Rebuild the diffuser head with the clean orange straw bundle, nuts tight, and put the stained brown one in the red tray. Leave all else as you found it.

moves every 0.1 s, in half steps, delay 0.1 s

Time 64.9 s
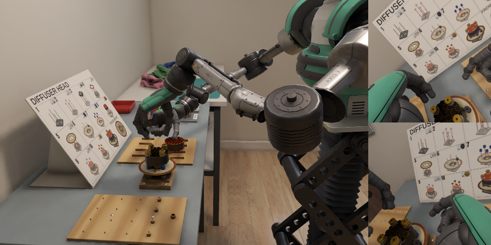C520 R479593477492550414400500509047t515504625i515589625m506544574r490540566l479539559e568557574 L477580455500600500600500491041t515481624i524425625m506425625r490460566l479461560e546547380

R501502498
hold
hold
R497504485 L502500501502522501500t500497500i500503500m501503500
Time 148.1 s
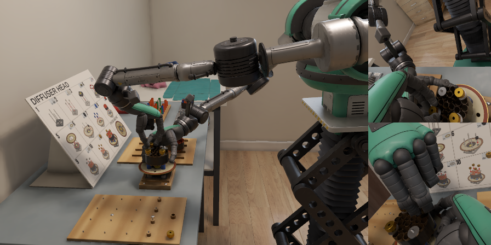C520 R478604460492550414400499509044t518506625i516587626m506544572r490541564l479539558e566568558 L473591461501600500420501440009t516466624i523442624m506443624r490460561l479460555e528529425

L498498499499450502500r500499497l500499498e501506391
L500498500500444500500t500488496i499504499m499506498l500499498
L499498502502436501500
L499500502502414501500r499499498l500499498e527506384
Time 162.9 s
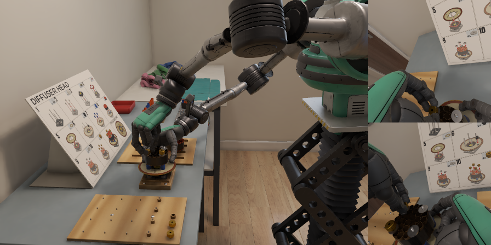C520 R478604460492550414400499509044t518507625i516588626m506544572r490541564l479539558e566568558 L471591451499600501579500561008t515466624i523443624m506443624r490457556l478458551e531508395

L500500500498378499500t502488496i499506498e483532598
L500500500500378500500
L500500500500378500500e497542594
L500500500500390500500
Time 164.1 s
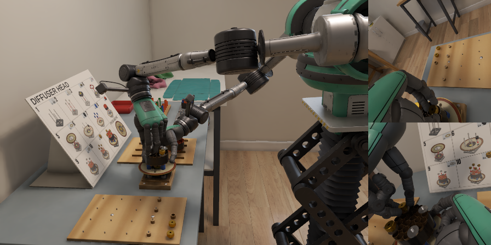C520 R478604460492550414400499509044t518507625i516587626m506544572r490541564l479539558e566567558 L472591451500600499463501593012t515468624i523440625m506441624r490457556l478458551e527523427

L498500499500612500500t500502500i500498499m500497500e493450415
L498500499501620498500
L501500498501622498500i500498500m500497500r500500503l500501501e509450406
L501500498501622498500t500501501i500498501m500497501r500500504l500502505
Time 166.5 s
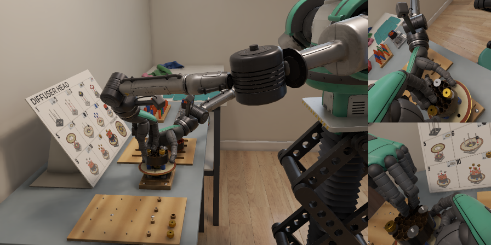C520 R478604460492550414400499509044t518506625i516587626m506544572r490541564l479539558e566567558 L472591451500600501453501412019t515470624i524436625m507437625r490460566l479461560e532530394

L497498500496572502500t500497500i500505500m500504500
L500496500496556502500t500499500i500501500m500501500
L497496500496530502500t500495498i500501499m499502498r500500498l500500499
L497496500t501489496i499503498m499504497r500500497l500500497
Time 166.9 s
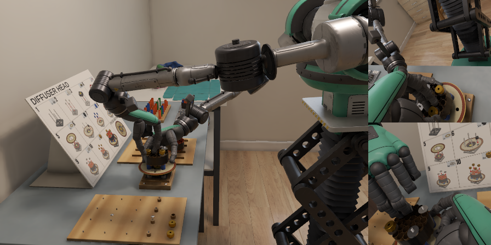C520 R478604460492550414400499509044t518506625i516587626m506544572r490541564l479539558e566567558 L472591451501600501419501441013t516469624i524440625m506441625r490460566l479461560e528529420

Lt501487495i499504498m499505497r500500497l501500497
Lt500487496i499504499r500500497
Lt500489497r500500497l501499498
Ll500500498
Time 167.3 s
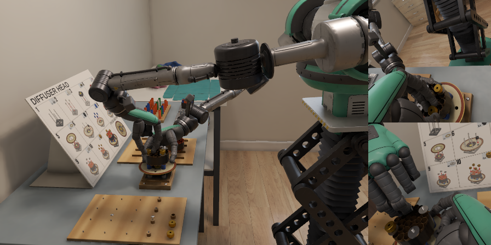C520 R478604460492550414400499509044t518506625i516587626m506544572r490541564l479539558e566567558 L472591451500600500419500442009t516466623i523442624m506442624r490460562l479461556e528529420

L497498500499490502500m500505498r500500497l500500498
L497498500499464502500t501489497i500503499r500500497l500500498e499496426
L497498500500440500500i500504499l500499498
L498496499500430500500m500505499r500499497l500499498
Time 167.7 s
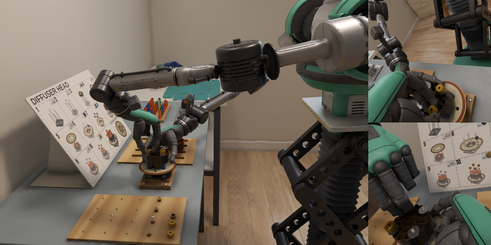C520 R478604460492549413400499509044t518506625i516587626m506544572r490541564l479539558e566567558 L472591451500600500429500430008t516465623i523442624m506443624r490460559l479460554e528529414

L498496499500414500500t500489497l500499498
L499498502502394501500t501488496i499505498l500499498e544492370
L500498500502386501500
L500496500502392501500r500499499l500499499
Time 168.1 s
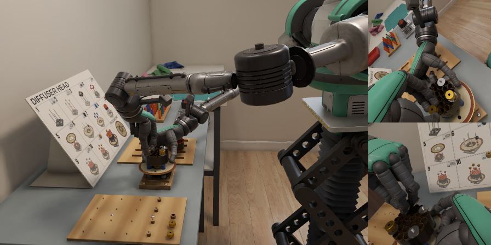C520 R478604460492550414400499509044t518507625i516587626m506544572r490541564l479539558e566568558 L472591451500600499497499400007t516465624i524442624m506443625r490459557l478459551e536528384

L499496502502402501500e533460436
L499496502502416501500m500506497r500498499
L499496502502424501500
L499496502502428501500
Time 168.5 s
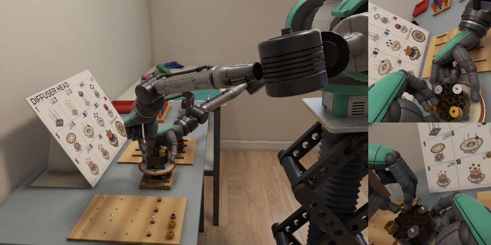C520 R478604460492550414400499509044t518507625i516587626m506544572r490541564l479539558e566568558 L472591451500600499556499417007t516465624i524442624m506443625r490458556l478458551e542520374

L500498500500428500500e500462500
L499498502501430498500
L499496502500430500500
L500500500500420500500
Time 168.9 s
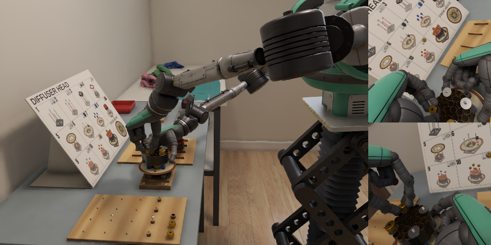C520 R478604460492549414400499509044t518507625i516588626m506544572r490541564l479539558e566567558 L472591451500600500589499455007t516465624i524442624m506443624r490458556l478458551e541516375

L499498502500402500500e473508538
L497498503500386500500
L497498503497378500500e454512582
L499496502497376500500
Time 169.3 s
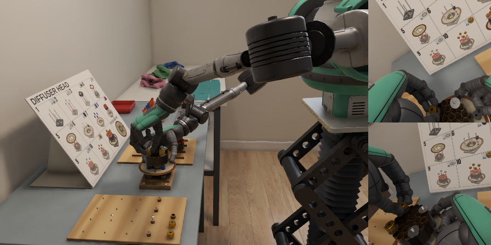C520 R478604460492550414400499509044t518507625i516588626m506544572r490541564l479539558e566568558 L472591451500600501598500518007t516465624i524442624m506443624r490458556l478458551e537517381

L497498500497376500500e462518601
L499498502498376499500
L500498500498376499500
L502498501498376499500e488532605
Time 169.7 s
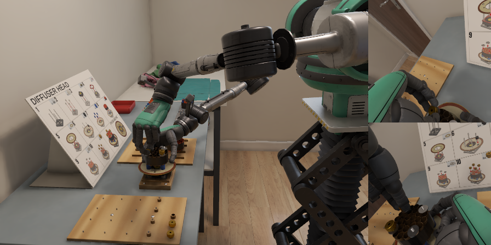C520 R478604460492550414400499509044t518507625i516588626m506544572r490541564l479539558e566568558 L471591451499600501540500592007t515466624i524443624m506443625r490458556l478458551e528524405

L502498501498376499500
L502498501498384499500
L503500500500398497500e508514590
L503500500500410500500e510498587
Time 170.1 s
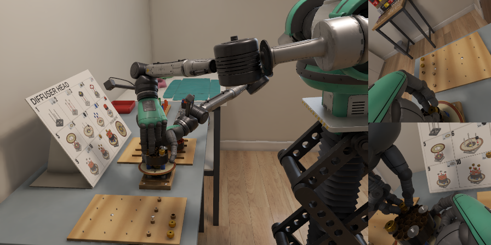C520 R478604460492550414400499509044t518507625i516587626m506544572r490541564l479539558e566568558 L472591451500600500460500592007t516465623i524443624m506442625r490458556l478458551e528528426

L503498500500436500500t501494498i499502499m500504498
Lt499500500i500501500m500499500
L500500500500516500500t499501500i500499500
L499500502500558500500t499501500i500499500m500498500e488486437
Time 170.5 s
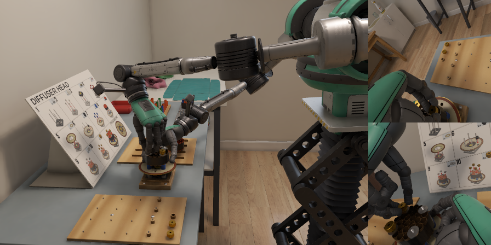C520 R478604460492549413400499509044t518506625i517587626m506544572r490541564l479539558e566567558 L472591451500600499440500580010t516467624i524442624m506441625r490458556l478458551e529528433

L498500499500584500500t500502500i500498500m500498500
L500500497501602498500t500503500i500498500m500497500
L498500499501614498500e496464405
L500500500500622500500m500496500r500501502l500501501
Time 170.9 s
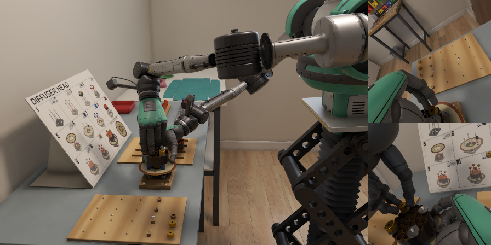C520 R478604460492550414400499509044t518506625i516587626m506544572r490541564l479539558e566568558 L471591451500600500494500600014t516469624i524440624m506439625r490458556l478458551e527525420

L503500500498622499500t500501500i500498500r500501504l501502503
L503500500500622497500t500501500i500497500l501502506e519466400
L500500500501622498500r500501506l500501504
L500500500501622498500t500501501i500498501l500501503e534474403
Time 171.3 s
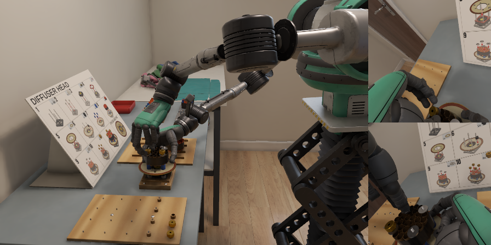C520 R478604460492550414400499509044t518507625i516587626m506544572r490541564l479539558e566568558 L471591451500600500580500560019t515470624i524437625m506435625r491459560l479460556e530516395

L502500501501620498500r500501505l500500502
L502498501501618498500r499500502e543486418
L500500500503614500500r499500502l500500502e536484439
L498498499503598500500
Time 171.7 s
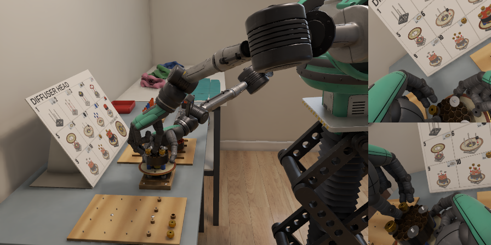C520 R478604460492550414400499509044t518507625i516587626m506544572r490541564l479539558e566568558 L472591451501600499598499479020t515471625i524436625m506435625r490460565l478460558e538512379

L496498499502578501500r500500501e515484479
L497500500502566501500l501500501
L496500499503562500500
L496498499501562498500
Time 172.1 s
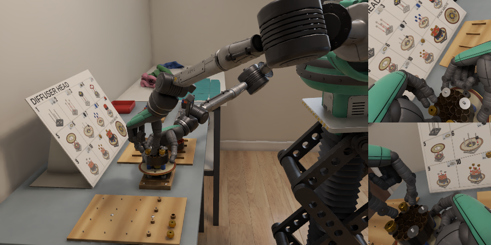C520 R478604460492550414400499509044t518507625i516587626m506544572r490541564l479539558e566568558 L472591451500600499575499434020t515471625i524436625m506435625r490460566l479461559e541510376

L497500500500564500500e498548499
L499500502502566501500e500566500
L500502500500572500500e497578513
L500500500500588500500
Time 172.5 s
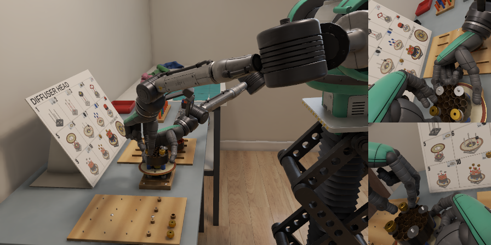C520 R478604460492550414400499509044t518506625i516587626m506544572r490541564l479539558e566568558 L472591451500600500543500410020t515471625i524436625m506435625r490460566l479461559e541518376

L500502500500604500500
L499500502500616500500
L500500503500618500500t500496500i500504500m500503500
L500500503500602500500t500494500i500505500m500504500
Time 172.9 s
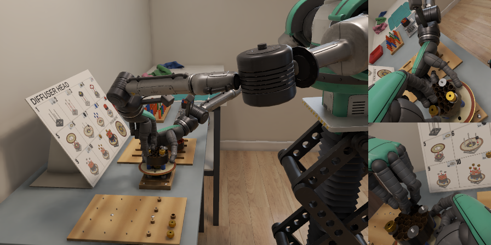C520 R478604460492550414400499509044t518506625i516587626m506544572r490541564l479539558e566567558 L472591451500600500460500408019t515470625i524436626m506436625r490460566l479461559e532529395

L499500502497584500500i500506500m500504500
L498498499496574502500t500499500m500505500
L500496500496552502500t500495498i499501499m500501499
L499496502497524500500t500491497i499502499m500502499r500500498l500500498
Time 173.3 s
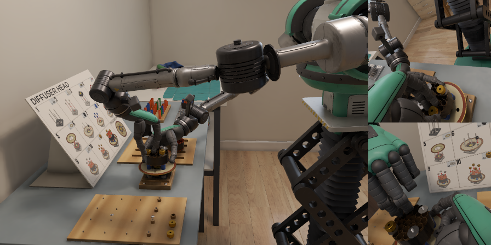C520 R478604460492550414400499509044t518506625i516587626m506544572r490541564l479539558e566567558 L472591451500600501422501437012t516468625i524442626m506441625r490460566l479461559e528529414

Lt500485495i499504498m500503498r500500497
Lt500485495l501500497
Li499505498m500504498r500500497
Li499504499m500505498r500500497l501499498
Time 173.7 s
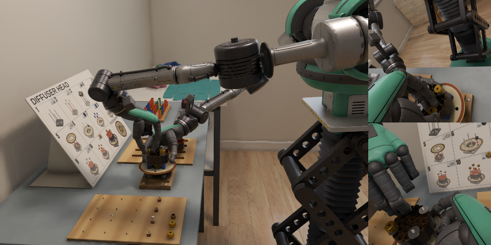C520 R478604460492550414400499509044t518506625i516587626m506544572r490541564l479539558e566567558 L472591451501600501419501441008t516465624i523444624m506441624r490460563l479461556e528529421

L496498502497480503500l500500498
L496498502497452503500r500500497l500500498e503498398
L497498497499434502500l500500498
L498500499500422500500t500489497i499504499m500504498r500499497l500499498
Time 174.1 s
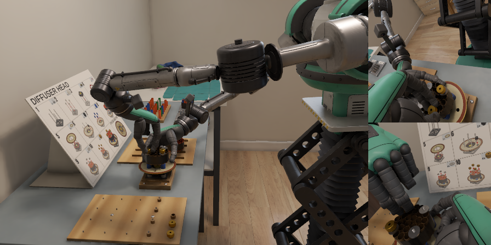C520 R478604460492550414400499509044t518507625i516587626m506544572r490541564l479539558e566568558 L472591451500600499438500422007t516465624i523443625m506441624r490460560l479460554e529529405

L497500500500402500500t500492498i500502499m500503499r500499497l500499498
L497498500502388501500l500499498e545490376
L500498500502388501500r500499498
L499498502502396501500t501491497i499504499m500504498l500499499e540464421
